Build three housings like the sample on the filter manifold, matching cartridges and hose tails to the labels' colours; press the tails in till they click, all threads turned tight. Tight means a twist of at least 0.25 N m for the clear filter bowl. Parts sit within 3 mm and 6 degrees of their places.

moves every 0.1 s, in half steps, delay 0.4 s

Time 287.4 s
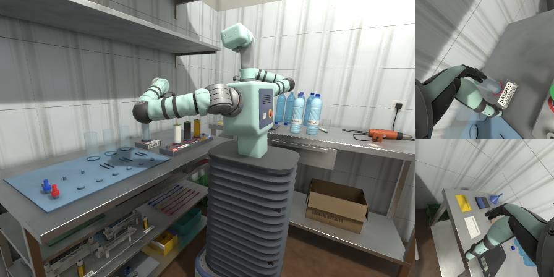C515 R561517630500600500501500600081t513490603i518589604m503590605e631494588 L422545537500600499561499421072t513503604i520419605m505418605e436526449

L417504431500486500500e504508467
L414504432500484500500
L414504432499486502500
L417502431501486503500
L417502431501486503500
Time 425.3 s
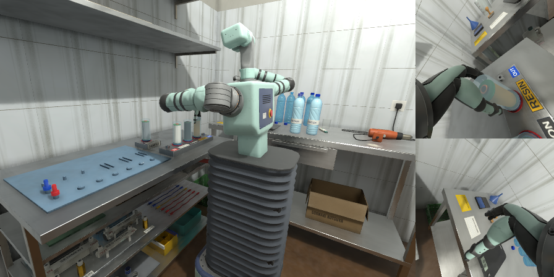C515 R561517630500600500501500600081t513490603i518589604m503590605e631493588 L483558585500600499489499401067t513500605i520421605m506421606e453517494

L501496498500402500500
L501496498500402500500
L502496496497412501500e580466551
L502496496497448501500
L502494496500482500500
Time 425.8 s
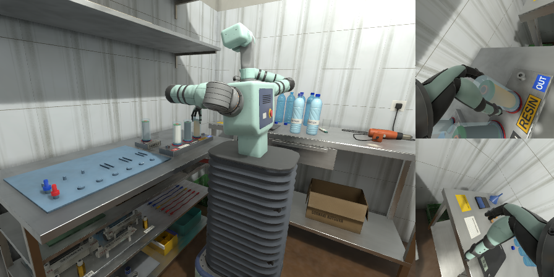C515 R561517630500600500501500600081t513490603i518589604m503590605e631493588 L483558586501600500572500431067t513500605i520421605m506421606e464507505

hold
hold
hold
Lt500501500
Lt500496500i500506500m500506500
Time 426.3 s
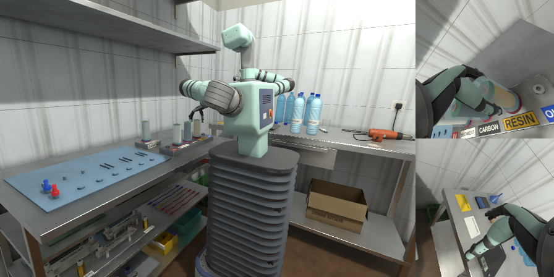C515 R561518630500600500502500600081t513490603i518589604m503590605e631494588 L483558586500600500597500475067t513500605i520421605m506421606e474502512

Lt500490500i500511500m500511500
Lt500490500i500511500m500512500
Lt500490500i500511500m500511500
Lt500497500i500502500m499502499
Lt501485499i499506499m499506498
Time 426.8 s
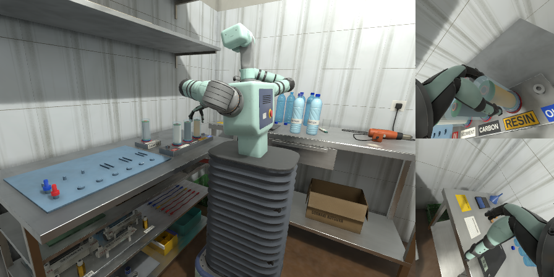C515 R561518630500600500501500600081t513490603i518589604m503590605e631494588 L483558586500600500597500474062t513499605i520424605m506424606e474502512

Lt501474497i499510499m499511497
Lt502473496i499513499m500513497
L502496496500504500500t502472495i499515498m500515497
L502496496500508500500e499492497
L502496496500532500500m500516497e480486487
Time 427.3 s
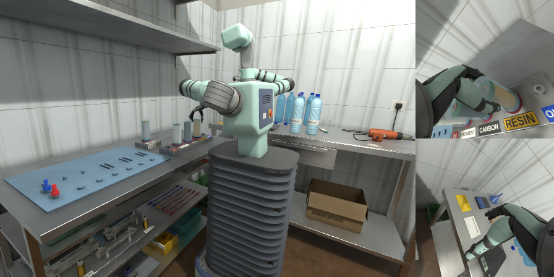C515 R561518630500600500501500600081t513490603i518589604m503590605e631494588 L483558586500600500597500474052t513493605i520429605m505429605e474502512

L499498497500568500500i498515498
L500498496500590500500
L500498496502594501500
L500498496503594499500e442534453
L500496496501594498500
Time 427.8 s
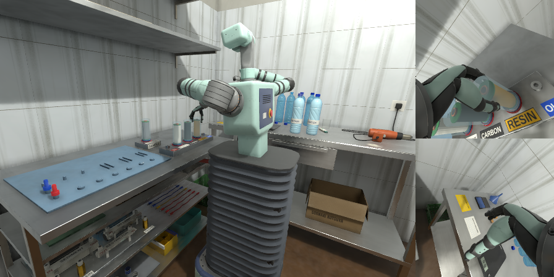C515 R561518630500600500501500600081t513490603i518589604m503590605e631493588 L483558586500600499586500449051t513493605i520430605m505430605e468501508

L500496496500596500500
L499498497500594500500
L499498497501594498500
L499498497501594498500t499472495m501515496
L499498497500594500500
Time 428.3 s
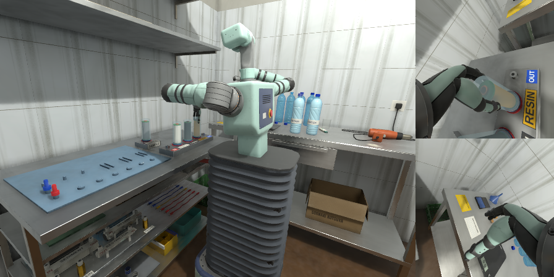C515 R561518630500600500501500600081t513490603i518589604m503590605e631494588 L483558586500600499514499401051t514493605i520430605m505430606e454511495

L499498497500594500500
L499498497501594498500
L497498497499592497500
L500498496500572500500
L500498496500536500500e548474534
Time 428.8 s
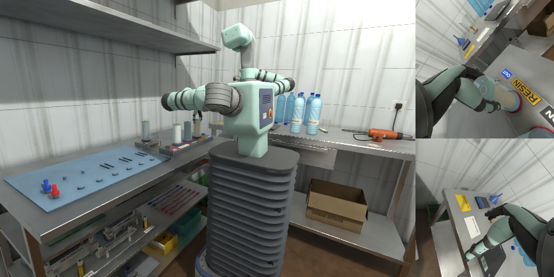C515 R561517630500600500501500600081t513490603i518589604m503590605e631493588 L484558586499600500432499427051t514493605i521430605m506430605e458520498

hold
Lt497472495
hold
L500498496500500500500
hold
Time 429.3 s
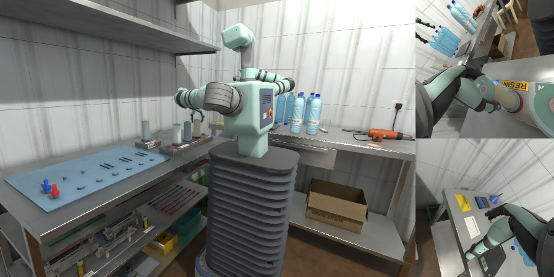C515 R561518630500600500501500600081t513490603i518589604m503590605e631494588 L483558586500600500405500469051t515493605i521430605m506430605e471516510

hold
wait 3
Le511510505
Lt499485499i499508500m500508499
Lt500499500i500501500m500501500
L499498497t500501500i500499500m500499500
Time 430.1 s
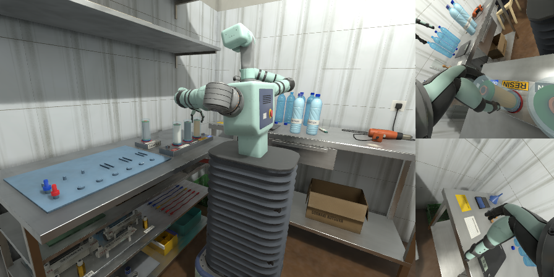C515 R561517630500600500501500600081t513490603i518589604m503590605e631494588 L484558586500600500405500470051t513493605i521430605m506430605e471516509

Lt500501500i500499500m500499500
Lt499502500i499498500m500498500
Lt499502500i499498500m500498500
L500496496500482500500t499507500i499493500m500493500
L500496496500448500500t499505500m500494500
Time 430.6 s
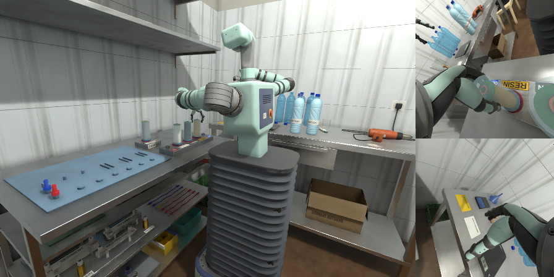C515 R561517630500600500501500600081t513490603i518589604m503590605e631493588 L483558586500600500405500470054t514495605i521428605m506428605e472517510

L501496494500420500500i500496500m499496500
L501496494501408498500
L502496495501404498500t500499500i500501500e452500455
L503496497501404498500
L504496500501406498500
